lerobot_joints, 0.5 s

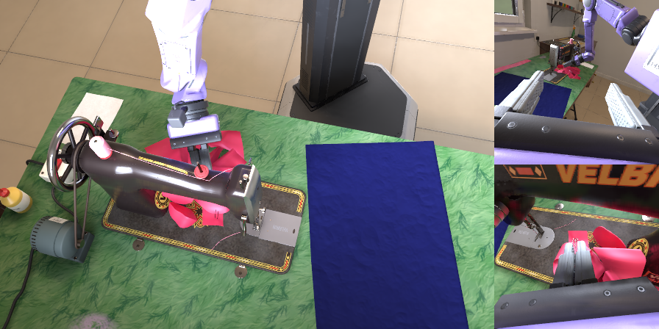R joints 134 54 -59 119 150 -86 34, 248 -598 66, 77 -29 -57, -36 -93 0, 6. L joints 118 33 39 91 58 -88 85, 464 34 330, -39 -92 -7, -92 39 2, 94. Torso joints 755. Camera 604 -628 839, -40 14 -91, 49 87 -9
{"right_j1.pos": 134.3, "right_j2.pos": 54.0, "right_j3.pos": -58.8, "right_j4.pos": 119.5, "right_j5.pos": 149.7, "right_j6.pos": -85.7, "right_j7.pos": 34.2, "right_grip.pos": 6, "left_j1.pos": 118.3, "left_j2.pos": 33.3, "left_j3.pos": 39.0, "left_j4.pos": 91.1, "left_j5.pos": 58.2, "left_j6.pos": -88.2, "left_j7.pos": 85.1, "left_grip.pos": 100, "t1.pos": 755.3}

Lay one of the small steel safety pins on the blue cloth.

{"right_j1.pos": 135.0, "right_j2.pos": 49.9, "right_j3.pos": -56.2, "right_j4.pos": 132.0, "right_j5.pos": 152.7, "right_j6.pos": -90.4, "right_j7.pos": 26.0, "right_grip.pos": 7, "left_j1.pos": 118.3, "left_j2.pos": 33.2, "left_j3.pos": 39.0, "left_j4.pos": 91.1, "left_j5.pos": 58.2, "left_j6.pos": -88.2, "left_j7.pos": 85.1, "left_grip.pos": 100, "t1.pos": 755.4}
